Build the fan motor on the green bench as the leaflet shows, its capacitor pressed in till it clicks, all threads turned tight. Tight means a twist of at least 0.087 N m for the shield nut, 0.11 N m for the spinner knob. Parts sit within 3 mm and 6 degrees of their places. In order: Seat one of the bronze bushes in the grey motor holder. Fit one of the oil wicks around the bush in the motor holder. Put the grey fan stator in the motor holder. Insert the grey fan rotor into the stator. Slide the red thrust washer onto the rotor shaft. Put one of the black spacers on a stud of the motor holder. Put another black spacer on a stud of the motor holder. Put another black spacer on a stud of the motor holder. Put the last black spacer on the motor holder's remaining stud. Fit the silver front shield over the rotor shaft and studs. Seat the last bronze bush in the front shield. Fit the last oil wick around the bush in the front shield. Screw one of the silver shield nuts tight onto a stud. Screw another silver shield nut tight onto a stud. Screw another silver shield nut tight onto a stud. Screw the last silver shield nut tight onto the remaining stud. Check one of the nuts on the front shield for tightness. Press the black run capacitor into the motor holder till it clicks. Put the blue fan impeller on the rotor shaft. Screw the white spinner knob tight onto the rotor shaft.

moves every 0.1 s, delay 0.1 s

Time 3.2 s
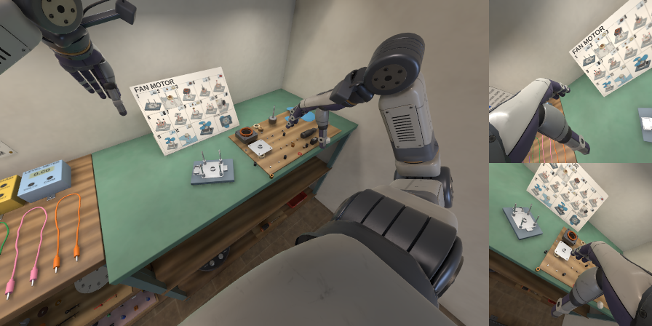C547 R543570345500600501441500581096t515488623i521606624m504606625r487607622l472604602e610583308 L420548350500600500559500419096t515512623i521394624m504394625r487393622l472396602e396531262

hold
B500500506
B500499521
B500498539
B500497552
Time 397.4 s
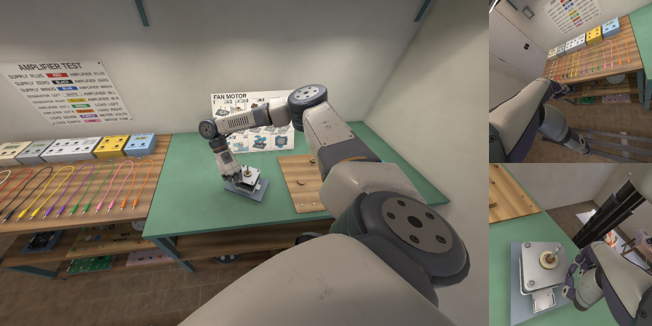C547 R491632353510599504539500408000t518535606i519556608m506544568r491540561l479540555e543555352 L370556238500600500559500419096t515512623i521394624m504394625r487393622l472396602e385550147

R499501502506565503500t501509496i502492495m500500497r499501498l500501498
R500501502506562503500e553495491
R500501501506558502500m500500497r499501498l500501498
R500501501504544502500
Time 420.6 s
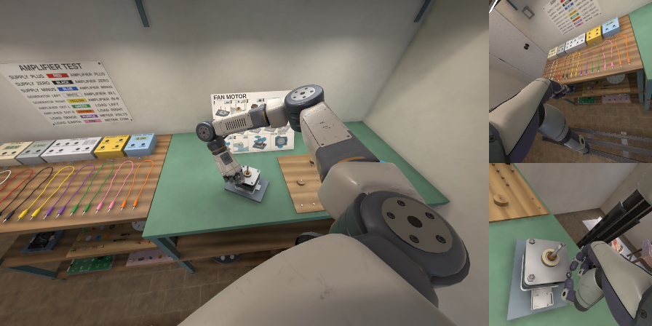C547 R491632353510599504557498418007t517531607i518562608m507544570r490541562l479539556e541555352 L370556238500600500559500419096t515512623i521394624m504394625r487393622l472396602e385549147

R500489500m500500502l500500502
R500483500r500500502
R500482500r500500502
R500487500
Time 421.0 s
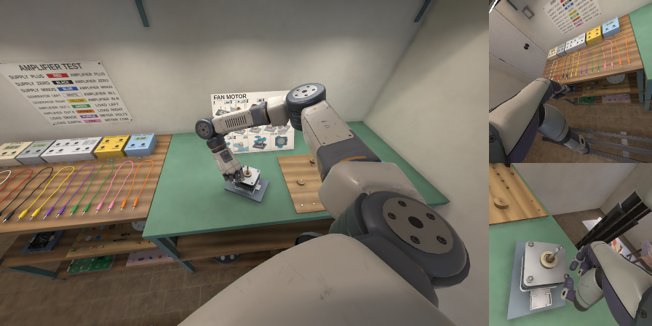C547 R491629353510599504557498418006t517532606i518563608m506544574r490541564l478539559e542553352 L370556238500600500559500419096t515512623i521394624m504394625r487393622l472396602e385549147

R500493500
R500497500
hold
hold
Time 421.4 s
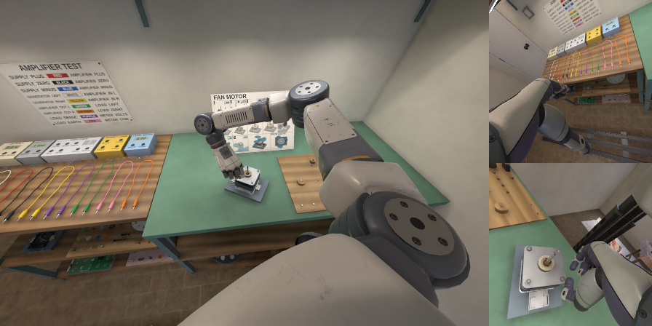C547 R491625353510599504557498418006t517532606i518563608m506544574r490541565l478539559e543552352 L370556238500600500559500419096t515512623i521394624m504394625r487393622l472396602e385549147

R500496500500502500500t500498500i499501499
R501491501500505500500
R504484502500512500500
R508481503499519500500
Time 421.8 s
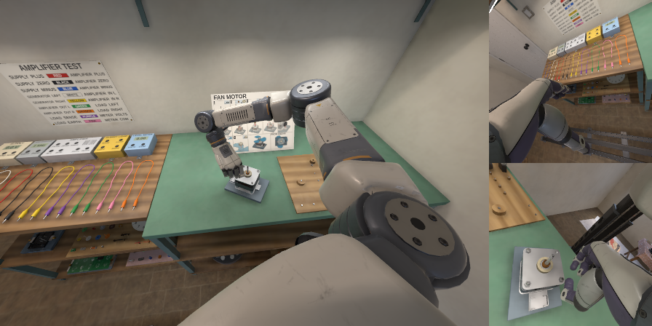C547 R492623353510599503554498416008t517530606i518563607m506544574r490541565l478539559e543551352 L370556238500600500559500419096t515512623i521394624m504394625r487393622l472396602e385549147

R514482506500527500500e528492498
R518486508500532501500e536492496
R521490508500536501500
R521493508500536501500
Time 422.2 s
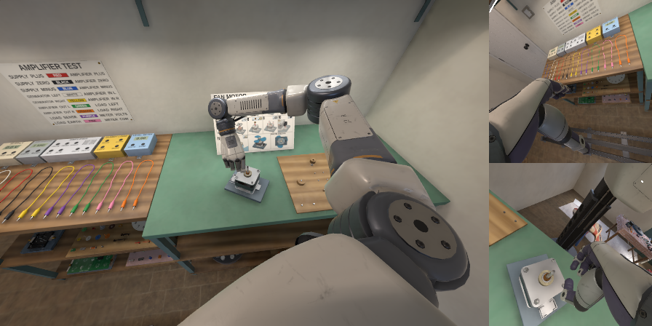C547 R497616355510600500521498402009t517530606i518564607m506544574r490541565l478539559e553549351 L370556238500600500559500419096t515512623i521394624m504394625r487393622l472396602e385550147

R521496508500537500500
R521497508500536500500
R521499508500536501500
R521499508500537501500e543499482
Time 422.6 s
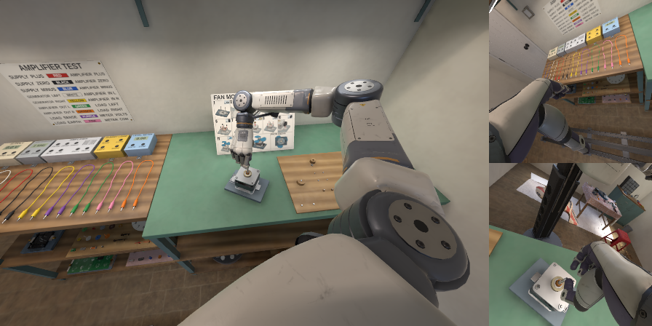C547 R505615358508600496474498404009t517530606i518564607m506544574r490541565l478539559e569549347 L370556238500600500559500419096t515512623i521394624m504394625r487393622l472396602e385549147

R521500508500537501500
R521500508501537500500
R521501507501536500500
R521502507501536500500
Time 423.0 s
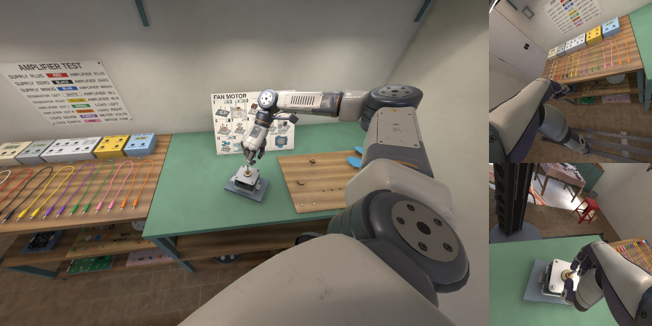C547 R512615361505600493432498427009t517530606i518564607m506544574r490541565l478539559e586549340 L370556238500600500559500419096t515512623i521394624m504394625r487393622l472396602e385549147

R521502507500536501500
R521502508501537500500
R521502508501536500500l500500501
R521503507501536500500
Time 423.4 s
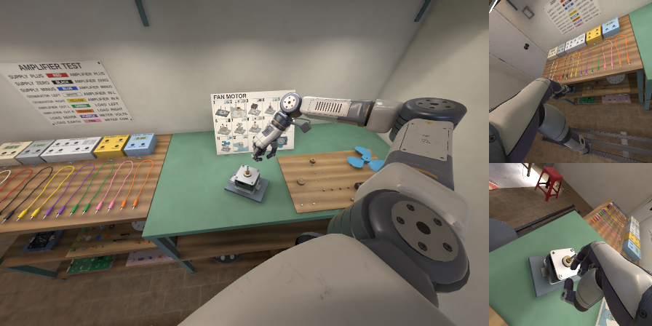C547 R520615363501600493406499467009t517530606i518564607m506544574r490541565l478539559e600552329 L370556238500600500559500419096t515512623i521394624m504394625r487393622l472396602e385549147

R521503507501536500500
R521503507501537500500
R521503507501537500500
R521503507500536500500e518505470
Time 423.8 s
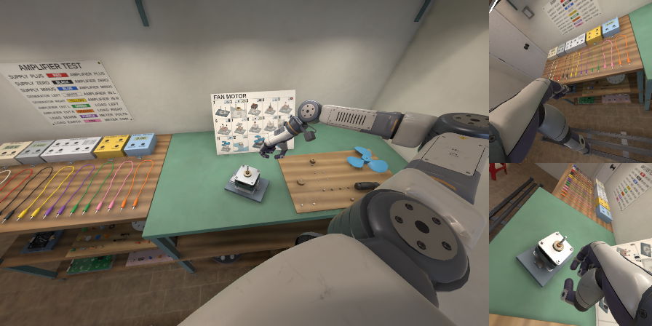C547 R528616366498600494401498514009t517530606i518564607m506544574r490541566l478539560e611554316 L370556238500600500559500419096t515512623i521394624m504394625r487393622l472396602e385549147

R521504507500536499500e516505472
R520504507501537499500e513505475
R520504507501537499500
R520504507501537499500
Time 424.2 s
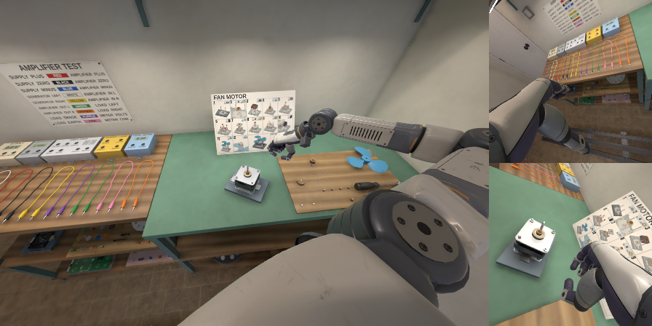C547 R536618369496600496419499558009t517530606i518564607m506544574r490541566l478539560e618556305 L370556238500600500559500419096t515512623i521394624m504394625r487393622l472396602e385550147

R521504507500537499500
R521504508500537499500
R521505508500538499500
R520505508500537499500e500504500
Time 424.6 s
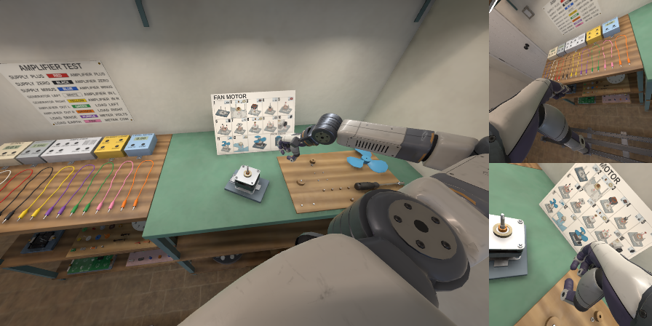C547 R544620372495600498454499589009t517530606i518564607m506544574r490541566l478539560e621556300 L370556238500600500559500419096t515512623i521394624m504394625r487393622l472396602e385549147

R520505507500537499500e498504504
R520505508500537499500e496503509
R520505507500537499500e494500513
R520506507500537498500e492501517
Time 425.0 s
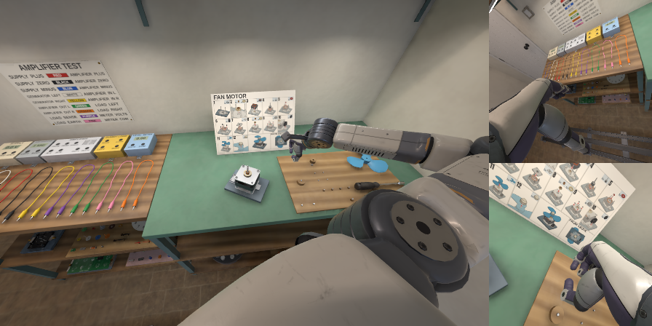C547 R551621374496600500501500600009t517530606i518564607m506544574r490541566l478539560e620556300 L370556238500600500559500419096t515512623i521394624m504394625r487393622l472396602e385549147

R520506507500537498500
R519506508500537498500
R520507508499537499500
R520507508499537499500
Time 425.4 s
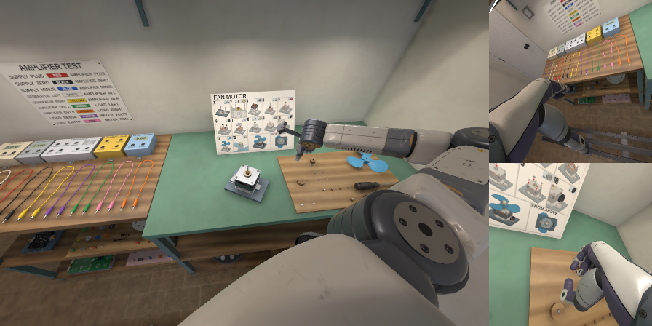C547 R559623377498600502547499588009t517530606i518564607m506544574r490541566l478539560e617556307 L370556238500600500559500419096t515512623i521394624m504394625r487393622l472396602e385549147

R520507507499537499500
R520507507499537499500
R520508507499537499500
R520509507499536499500
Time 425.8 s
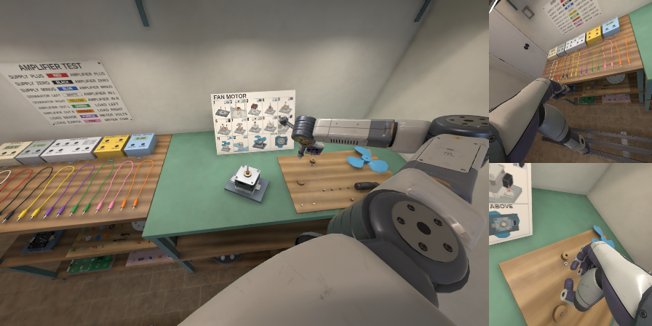C547 R567626380499600502583500556009t517530606i518564607m506544574r490541566l478539560e611555316 L370556238500600500559500419096t515512623i521394624m504394625r487393622l472396602e385549147

R520510507499537499500
R520510508499537500500
R520511508499537500500
R520513508499536500500
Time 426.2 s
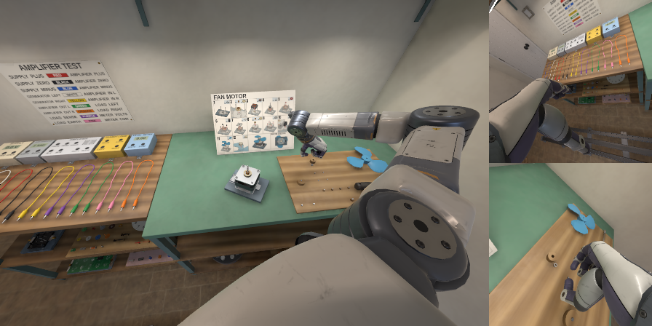C547 R574630383500600501599500511009t517530606i518564607m506544574r490541566l478539560e605554324 L370556238500600500559500419096t515512623i521394624m504394625r487393622l472396602e385549147

R519517507499536500500e481499519
R518520507499535500500e480499520
R516523506499531500500
R512523505500525500500
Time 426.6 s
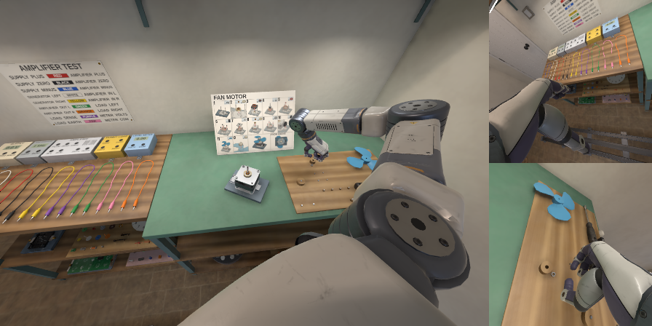C547 R582637385500600500594500465009t517530606i518564607m506544574r490541566l478539560e598554331 L370556238500600500559500419096t515512623i521394624m504394625r487393622l472396602e385549147

R507521502500518500500
R503516501500511500500
R502510500500506500500
R500506500500503500500
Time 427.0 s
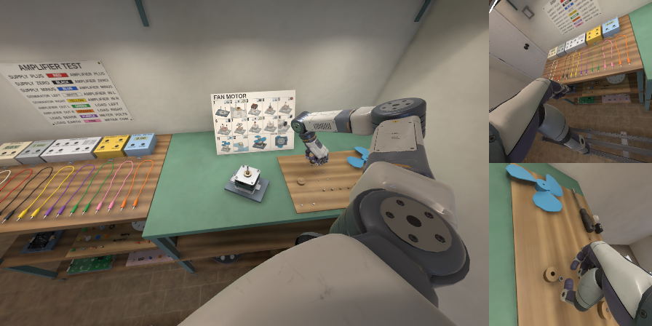C547 R584644386500600500584500445009t517530606i518564607m506544574r490541566l478539560e592555335 L370556238500600500559500419096t515512623i521394624m504394625r487393622l472396602e385549147

R500503500
hold
hold
R500504501500506500500
R499508502500511500500
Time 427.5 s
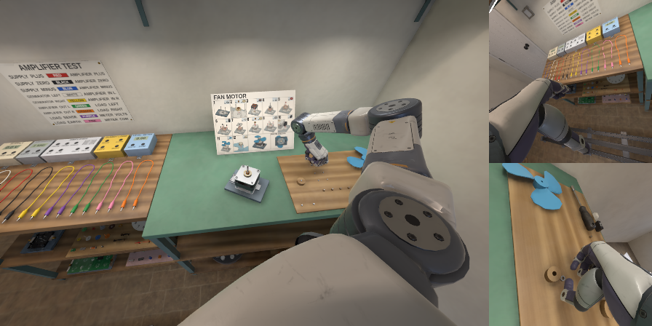C547 R584645386500600500583500444009t517530606i518564607m506544574r490541566l478539560e591556336 L370556238500600500559500419096t515512623i521394624m504394625r487393622l472396602e385549147

R498512502500510500500
R499513501
R500511500
R501508500
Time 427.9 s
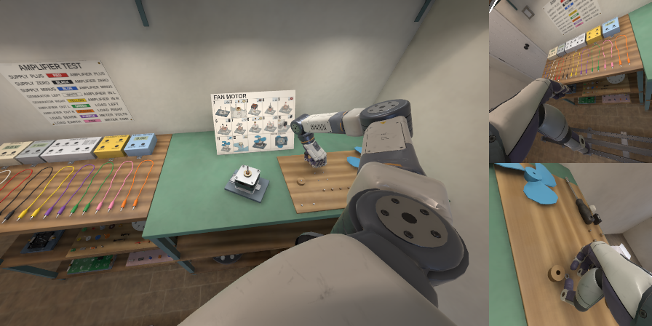C547 R584649387500600500576500435009t517530606i518564607m506544574r490541566l478539560e588558338 L370556238500600500559500419096t515512623i521394624m504394625r487393622l472396602e385549147

R500505500
R500503500
hold
R500501500
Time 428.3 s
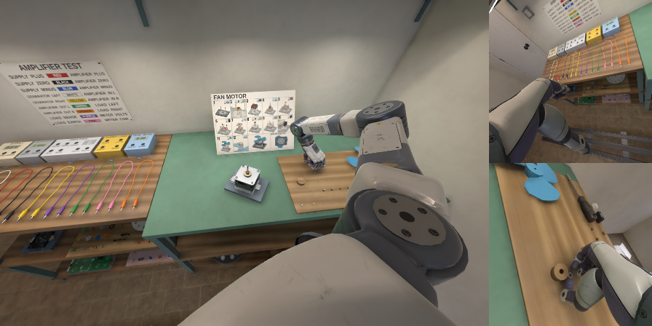C547 R584651387500600500576500435009t517530606i518564607m506544574r490541566l478539560e587559339 L370556238500600500559500419096t515512623i521394624m504394625r487393622l472396602e385549147

hold
Ri500500501
hold
Rt500505501i500496501
Rt500505500
Rt500504500i500495500
Rt500502500i501495500
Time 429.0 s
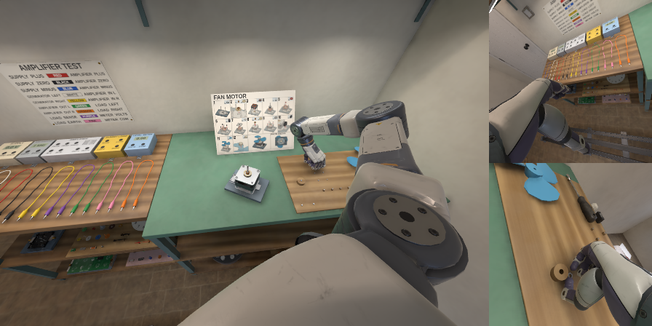C547 R584651387500600500576500435005t517533607i518562608m506544574r490541566l478539560e587559339 L370556238500600500559500419096t515512623i521394624m504394625r487393622l472396602e385549147

Ri501495500
Rt500497500i500495500
Rt500496500i500495500
Rt500500499i500499499
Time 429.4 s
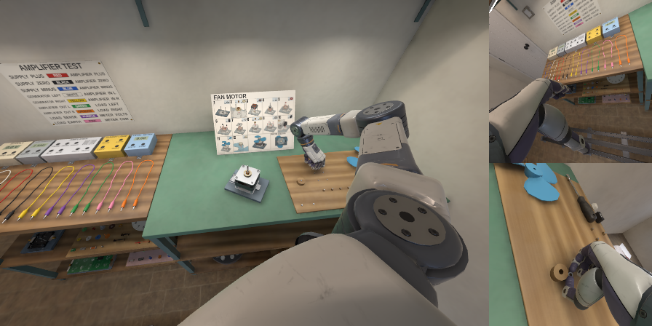C547 R584651387500600500576500435001t517535607i519558608m506544574r490541566l478539560e587559339 L370556238500600500559500419096t515512623i521394624m504394625r487393622l472396602e385550147

Rt501504498i501497498m500500499r500500499l501500498
Rt501505498m500500497r500500497l501500497
hold
Ri500497499m500500497r500500497l501500497
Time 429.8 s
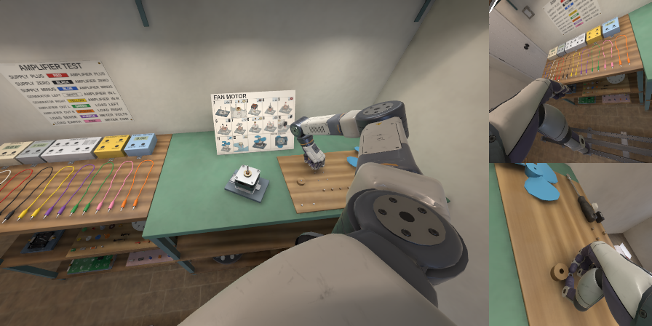C547 R584651387500600500576500435000t518535605i519556607m506544573r490541565l479539558e587559339 L370556238500600500559500419096t515512623i521394624m504394625r487393622l472396602e385549147

Rm500500497r500500497
Rt500503499m500500497l500500498
Rm500500497r499500497l500500498
hold
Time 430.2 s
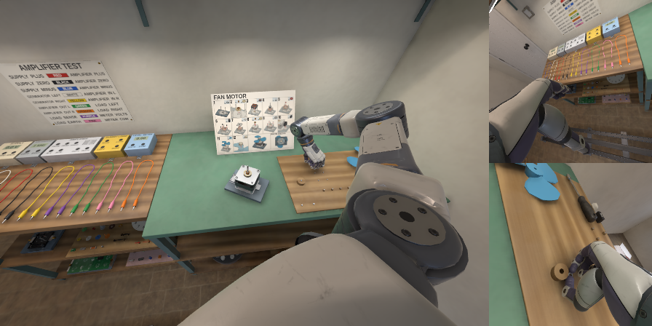C547 R584651387500600500576500435000t518535606i519556607m506544569r491541561l479539555e587559339 L370556238500600500559500419096t515512623i521394624m504394625r487393622l472396602e385549147

Rm500500497r500501498l500501498
hold
R500500500
R500498500m500501499r499501499l500501499
R500494500
